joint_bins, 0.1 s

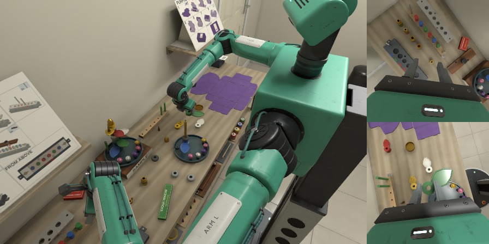R joints 84 25 -108 102 77 -101 -5, 515 -167 195, -4 -50 -87, -100 9 0, 32. L joints 51 83 -64 117 55 -75 -100, 514 515 254, 33 27 -90, 65 -76 1, 51. Torso joints 783. Base. Camera 72 670 975, 37 -64 -67, -87 -49 0

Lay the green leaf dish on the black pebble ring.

132 125 126 128 140 129 143 51 128 128 128 128 128 128 128 118 128 128 128 128
